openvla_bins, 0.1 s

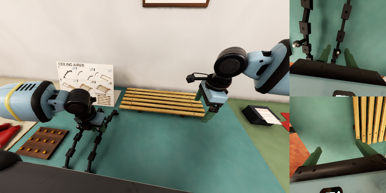R 245 51 423, 0 72 69, 15 -68 71, 110. L -234 167 489, 1 72 69, 99 8 -10, 44. Base. Head 8 44. Camera 563, 0 -72 -69

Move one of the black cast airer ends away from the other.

128 128 128 128 128 128 255 128 128 128 128 128 128 8 128 128 128 128 128
